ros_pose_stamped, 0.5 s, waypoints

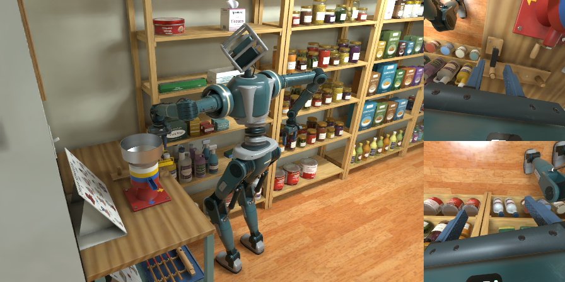R -4 -449 756, -1 0 -100, 0 100 0, 110. L 214 466 959, -1 0 -100, 27 96 0, 36. Base. Camera -1064 1323 1751, 64 -62 -45, -69 -72 0
right_pose: {position: {x: -0.0037, y: -0.4491, z: 0.7559}, orientation: {x: 0.001, y: -1.000, z: -0.002, w: 0.003}}
right_gripper: {position: 0.1100}
left_pose: {position: {x: 0.2142, y: 0.4656, z: 0.9594}, orientation: {x: -0.138, y: -0.990, z: -0.001, w: 0.004}}
left_gripper: {position: 0.0361}
base: {forward: 0.0000, left: 0.0000, turn_left: 0.000}

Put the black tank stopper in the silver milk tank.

right_pose: {position: {x: -0.0037, y: -0.4489, z: 0.7562}, orientation: {x: 0.000, y: -1.000, z: -0.002, w: 0.003}}
left_pose: {position: {x: 0.2142, y: 0.4658, z: 0.9060}, orientation: {x: -0.124, y: -0.992, z: -0.002, w: 0.008}}
